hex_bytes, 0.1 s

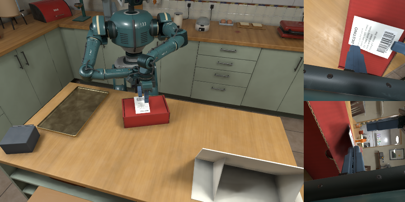R -64 668 875, 14 17 -98, 4 -99 -16, 0. L -26 630 788, 1 99 -13, -16 13 98, 0. Base. Camera 778, 0 63 78, 100 0 0

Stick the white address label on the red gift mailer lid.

8007C97FF800800800FFF843805886800800800FD0800800800
